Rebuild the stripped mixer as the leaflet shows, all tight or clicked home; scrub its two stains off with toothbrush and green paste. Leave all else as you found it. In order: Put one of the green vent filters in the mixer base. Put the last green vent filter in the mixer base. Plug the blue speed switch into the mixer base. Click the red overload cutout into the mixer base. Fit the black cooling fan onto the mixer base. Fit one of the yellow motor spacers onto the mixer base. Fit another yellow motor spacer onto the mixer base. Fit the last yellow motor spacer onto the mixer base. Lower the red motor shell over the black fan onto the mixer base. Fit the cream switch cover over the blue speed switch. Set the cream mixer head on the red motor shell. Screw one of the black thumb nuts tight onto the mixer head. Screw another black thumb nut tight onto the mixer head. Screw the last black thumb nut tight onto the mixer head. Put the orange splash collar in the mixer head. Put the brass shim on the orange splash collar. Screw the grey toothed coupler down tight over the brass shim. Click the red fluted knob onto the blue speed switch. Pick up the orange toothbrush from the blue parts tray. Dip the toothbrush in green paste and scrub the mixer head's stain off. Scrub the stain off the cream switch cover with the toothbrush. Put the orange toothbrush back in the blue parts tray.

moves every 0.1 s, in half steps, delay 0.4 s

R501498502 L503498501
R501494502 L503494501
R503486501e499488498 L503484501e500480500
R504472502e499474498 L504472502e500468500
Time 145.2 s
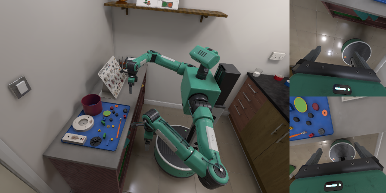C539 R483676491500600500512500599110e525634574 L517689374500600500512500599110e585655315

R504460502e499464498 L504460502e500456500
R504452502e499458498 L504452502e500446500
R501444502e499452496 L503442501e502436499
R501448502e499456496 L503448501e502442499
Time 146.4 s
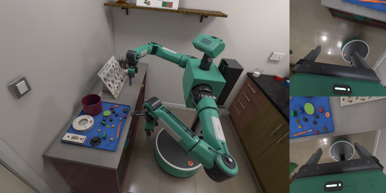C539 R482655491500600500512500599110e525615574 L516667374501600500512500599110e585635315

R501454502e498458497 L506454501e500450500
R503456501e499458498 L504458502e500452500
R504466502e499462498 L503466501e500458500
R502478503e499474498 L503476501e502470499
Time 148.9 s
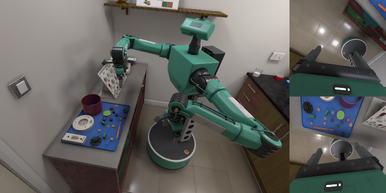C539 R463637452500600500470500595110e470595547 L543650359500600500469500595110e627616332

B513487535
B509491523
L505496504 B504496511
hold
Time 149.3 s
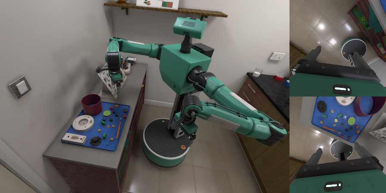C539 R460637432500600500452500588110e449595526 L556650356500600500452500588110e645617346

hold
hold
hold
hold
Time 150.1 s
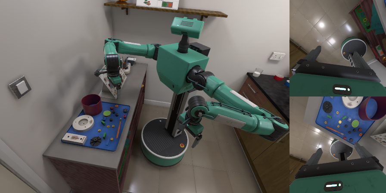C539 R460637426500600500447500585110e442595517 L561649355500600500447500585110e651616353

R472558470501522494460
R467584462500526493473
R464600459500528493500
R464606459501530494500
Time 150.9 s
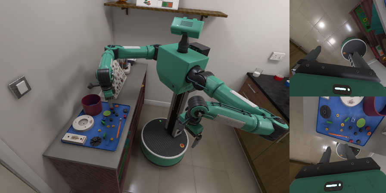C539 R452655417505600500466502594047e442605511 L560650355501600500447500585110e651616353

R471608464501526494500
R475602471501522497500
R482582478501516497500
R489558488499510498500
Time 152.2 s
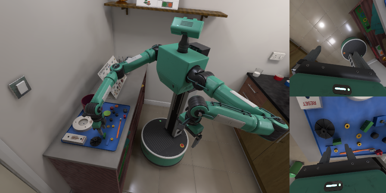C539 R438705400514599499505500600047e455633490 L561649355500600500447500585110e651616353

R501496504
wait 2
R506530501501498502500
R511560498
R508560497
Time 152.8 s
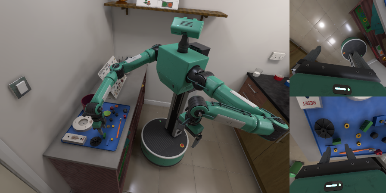C539 R439705401514599499505500600047e455633490 L561649356500600500447500585110e651616353

R503542501
R502520503
hold
hold
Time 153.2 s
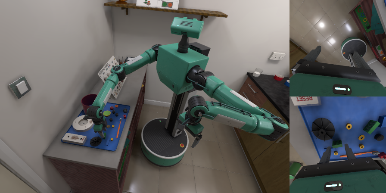C539 R440713400513599500504499600047e457636488 L561649355500600500447500585110e651616353

hold
R499498503500500500460
R499498503500498500460
R502498503498498501462
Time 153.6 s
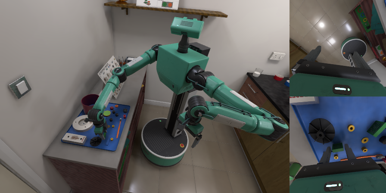C539 R440717400513599500504500600047e460639487 L561649356500600500447500585110e651616353

R502498503498500501500
hold
hold
R502494506500502500500
R502476520501508502500
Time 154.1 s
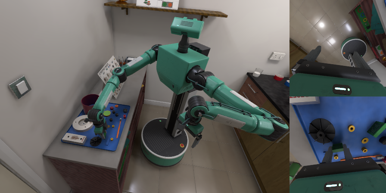C539 R440717400513599500503500600035e459639487 L561649355500600500447500585110e651616353

R502458542503516501500
R504448573504528502500
R506448600506540501500
R507450616506546501500
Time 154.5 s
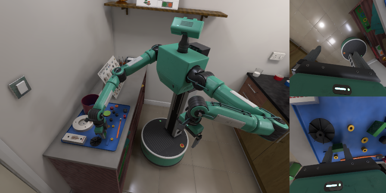C539 R440717400513599500505500600035e459639487 L561650355500600500447500585110e651616353

R508454621508548502500
R508458621508550502500
R509462622507550503500e471464613
R509464625507550503500e479468611
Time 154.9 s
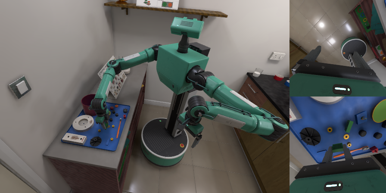C539 R440706417511599500529497596035e447633505 L560649356500600500447500585110e651616353

R509464625507552503500
R509468625507552503500
R507470624507552503500
R506470625505552504500
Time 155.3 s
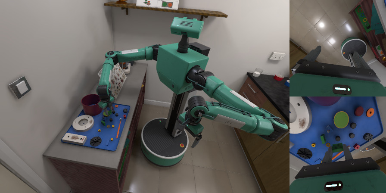C539 R442699440508600500558495581035e437626532 L561649355500600500447500585110e651616353

R507470626505552504500
R509470625505552504500
R509472625505552504500e538476615
R507472626505552504500
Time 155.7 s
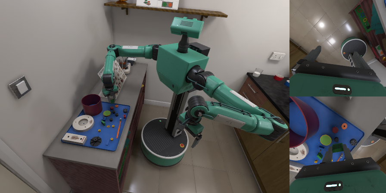C539 R444691469506600501587494549035e437621558 L560649356500600500447500585110e651616353

R507474626503552505500
R509474625503552505500
R509474625503552505500
R506474625503552505500
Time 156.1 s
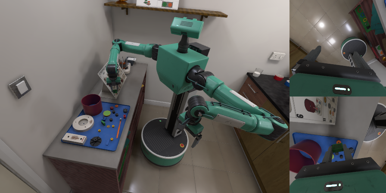C539 R445685496503600502599497512035e443616584 L560649356500600500447500585110e651616353

R506476625503552505500
R507478624502552506500
R510478624502552506500
R510478624501552504500
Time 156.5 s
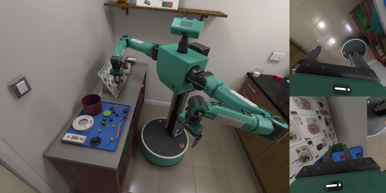C539 R447679523500600503596500473035e459614610 L560649356500600500447500585110e651616353

R509478622501550504500
R507478624502550506500e624506550 Le498494501
R507478624500552507500e623510537
R507480624500552507500e620510529
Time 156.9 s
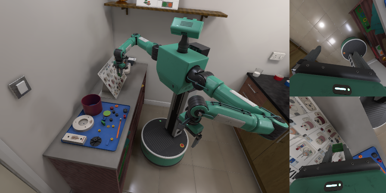C539 R448674550498600504578504438035e483614631 L561649356500600500447500585110e651616353

R509482622499552506500e610506519
R509482622499552506500e603506512
R507482624500552507500e594506506
R507482624498552508500e585510500
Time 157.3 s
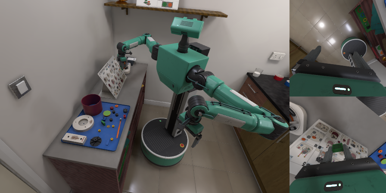C539 R450670577495600505548506413035e512615643 L561649356500600500447500585110e651615353

R507484624497552507500e574510498
R510488624497550507500e559510494
R509490622497550507500e547508494
R508494621497550507500e543506495
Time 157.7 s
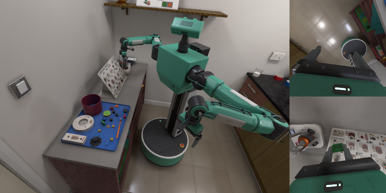C539 R451666604492600506511506401035e535616646 L561649356500600500447500585110e651615353

R508498614497546507500e528506495
R504508587499536506500e519508496
R505516560501526504500
R500510529
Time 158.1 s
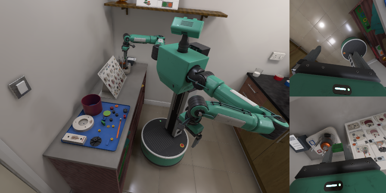C539 R453664631490599506472503404035e549618645 L561650356501600500447500585110e651615353

hold
R500498500500500500500
R502498499
R502500499
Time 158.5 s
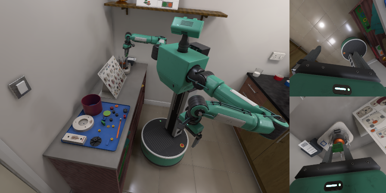C539 R454666648488599507449500414035e554620644 L561649356500600500447500585110e651615353

R499506496498498501500
R498518494499496503500
R499548496
R501574497e503520498
R502586499e501526497
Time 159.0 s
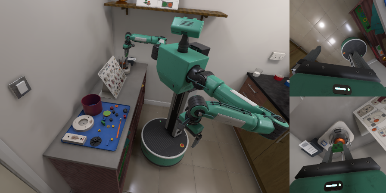C539 R454667648488599507449500414035e554620644 L561649356500600500447500585110e651615353

R501588502e501524497
R503588501e496522498
R502584499e492520498
R502562499e496518498
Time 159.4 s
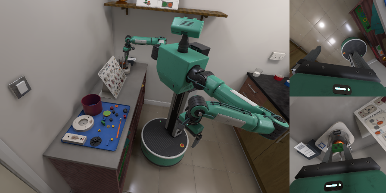C539 R454676647487599507451499413035e554623644 L561649356500600500447500585110e651615353

R502536499e499512498
R502516499
hold
hold
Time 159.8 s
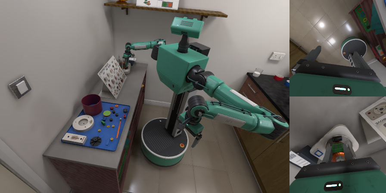C539 R454696647487599507451500413035e553628643 L561649356500600500447500585110e651615353

R501498502
R502502503500498500500
R502508503
R502510503
R501510502
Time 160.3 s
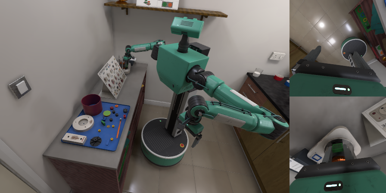C539 R454701647487599507451500413035e553629643 L561649356500600500447500585110e651615353

R502508499
R502508499
R501508502
R501508502
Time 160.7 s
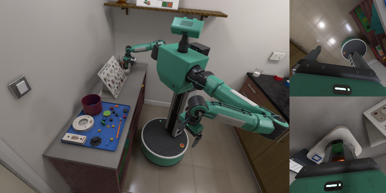C539 R454703648487599507451500413035e553630643 L561649356500600500447500585110e651615353

R500510500
R500510500
R501510502
R501508502
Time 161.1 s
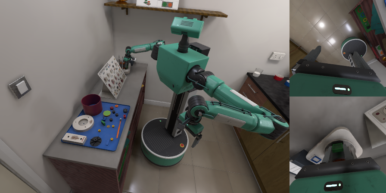C539 R454705647487599507451500413035e552630643 L561649356500600500447500585110e651615353

R500506500e503510498
hold
hold
R501500502500500500512
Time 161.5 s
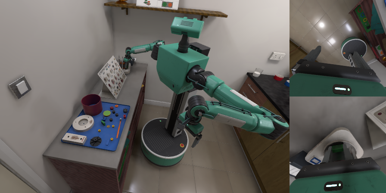C539 R454707647487599507451500413035e552630643 L561649356500600500447500585110e651615353

hold
hold
hold
hold
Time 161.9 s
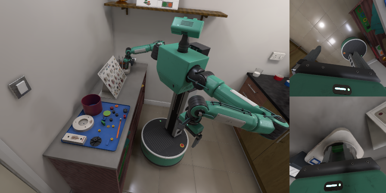C539 R454708647487599507451500413035e552632643 L561649356500600500447500585110e651615353

R502478499
R502448499
R499430488500498500500e511480502
R498426470500494500500e508484502
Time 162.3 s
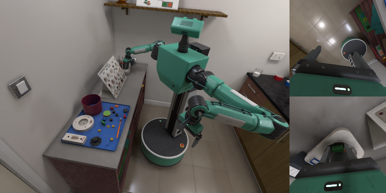C539 R454708648487599507451500413047e552632643 L561649356500600500447500585110e651615353

R495430440500488500500e497486502
R492438411499484498500e486484505
R489448389499480498500e473486507
R488458380499478498500e461488507
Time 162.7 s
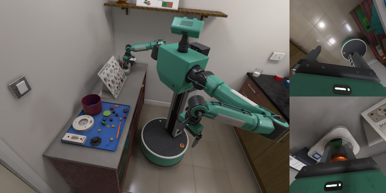C539 R454697646487599507452500412047e553628643 L561649356500600500447500585110e651615353

R488468380499478498500e451492507
R487474378497478499500e444494507
R488478377497478499500e430492504
R487480375497478499500e419492502
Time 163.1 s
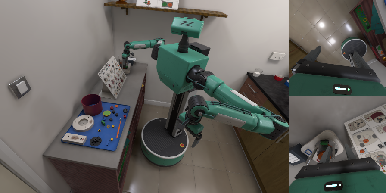C539 R452684625486599505464500407047e551625644 L561649356501600500447500585110e651615353

R487484375499478498500e403494496
R489486374500476500500e398494493
R489490374498476501500
R487492375497478499500
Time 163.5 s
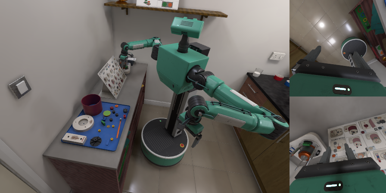C539 R449679602486599502478499402047e538623645 L561649356501600500447500585110e651615353

R487494375497478499500
R489494374498476501500
R489496374498476501500
R489498374497476502500
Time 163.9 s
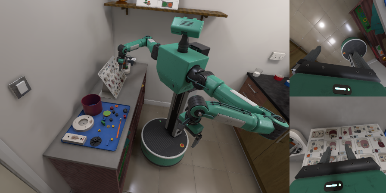C539 R445676570486599500498499400047e515621644 L561649356501600500447500585110e651615353

R487502375497478502500
R487502375498478501500
R487504375498476501500e393472394
R489506374498476501500
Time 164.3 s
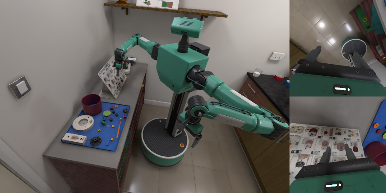C539 R442675542486599497515499401047e487615633 L560649356501600500447500585110e651615353

R487508375497478502500
R490512376497478502500
R488514377498478504500
R487516378498478504500
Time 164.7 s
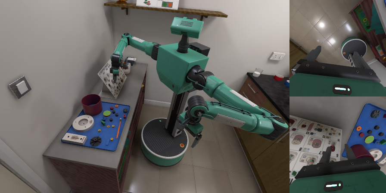C539 R439676515486599494532498405047e461610613 L560649356501600500447500585110e651616353

R485520377498476504500e455502375
R487524378499476503500e465504378
R488530380497478502500e475512379
R487536383497480502500
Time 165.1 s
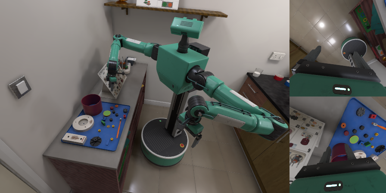C539 R436679487486599491548498412047e445607587 L560649356501600500447500585110e651616353

R485542387498480504500
R486552391498480504500
R487562400498480504500
R487574414498484504500
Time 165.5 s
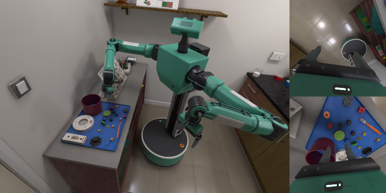C539 R434686460487598488562499422047e437608560 L560650355501600500447500585110e651616353

R491576441498490504500
R493568473498494501500
R495542493
R497516502
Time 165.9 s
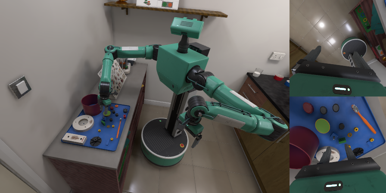C539 R431698436486598485573500432047e436616536 L561649355500600500447500585110e651616353

hold
hold
hold
hold
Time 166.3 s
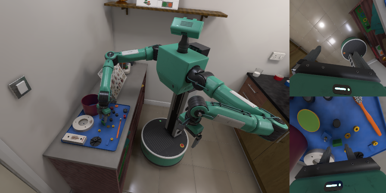C539 R430710429487598485576500435047e438625526 L560649356500600500447500585110e651616353

R501500504
R501500504
hold
R499498503
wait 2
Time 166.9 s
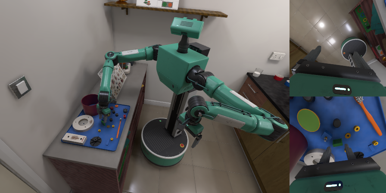C539 R430710429486598484576500435047e438625526 L561649355500600500447500585110e651616353

R501516502498498501500
R502532499
R502532499500498500500
R500518500e504506488
R499508503
hold
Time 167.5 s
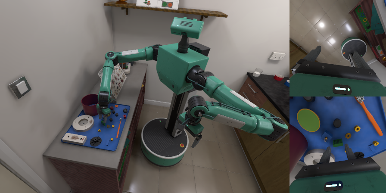C539 R430712429486598484576500435047e438626526 L561649355500600500447500585110e651616353

hold
hold
R501498502500500500460
R501498502500500500460
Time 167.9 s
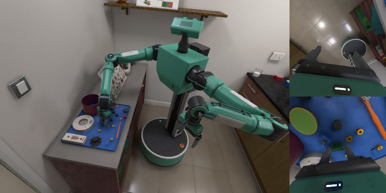C539 R430717429486598484577500436047e439628525 L560649355500600500447500585110e651616353

R502498503500500500460
R501498504500500500490
R499498503500500500490
R501498502500500500490
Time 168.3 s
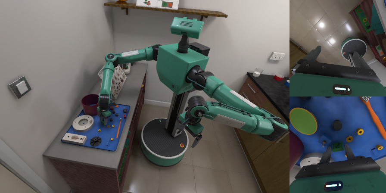C539 R430717429486598484577500436036e439628525 L560649356500600500447500585110e651616353

R501492502
R501468502
R501440504
R499424520499508498500
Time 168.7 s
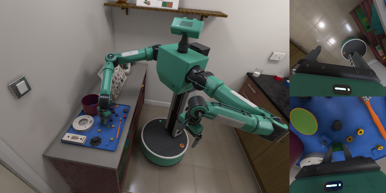C539 R430717429486598484577500436035e439628525 L561649356500600500447500585110e651616353

R500422539499516496500
R500420568498528494500
R501418589499538491500
R501422604499546488500e494458597
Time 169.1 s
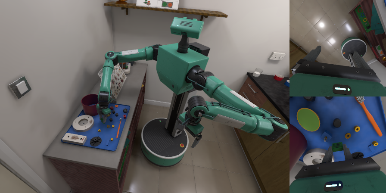C539 R430708430486598484576500435035e438625526 L560649355500600500447500585110e651616353

R500428609499548488500e502460601
R499432612499550488500e508464604
R501436614501550487500
R502438615501552487500
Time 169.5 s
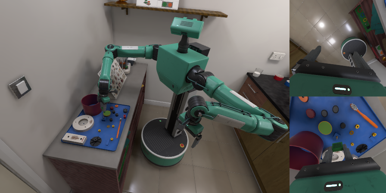C539 R430691445488598486559495419035e436615541 L560649356500600500447500585110e651616353

R501440618500552490500
R501444621502552489500
R501446621502554489500
R500448619503554491500e547490596
